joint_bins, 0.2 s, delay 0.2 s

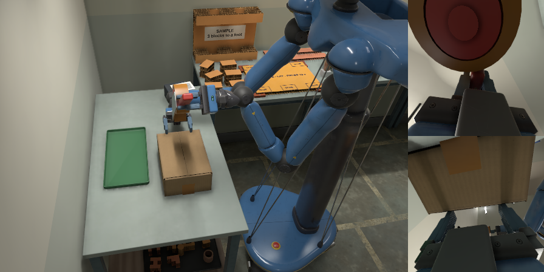R joints 6 28 61 87 -99 87, 579 -47 119, -6 100 -4, -100 -6 -1, 93. L joints -25 10 137 -36 -62 -116, 573 115 377, 99 12 1, -8 70 -71, 26. Torso joints 635. Base. Camera 595 1050 1048, -9 -75 -66, -100 9 3

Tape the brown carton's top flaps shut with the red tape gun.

128 127 129 128 128 129 255 128 128 129 128 128 128 0 128 128 128 128
